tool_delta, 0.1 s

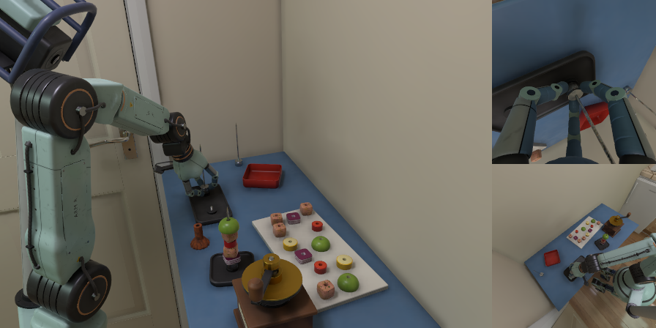R -153 572 1028, 24 89 38, 46 -45 76, 22, tips 0 -19 146, 16 10 146, -16 10 146. Base. Camera 605, -2 44 90, 100 5 0

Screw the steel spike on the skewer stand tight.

R501501501500484531485t500509496i486493493m513492493
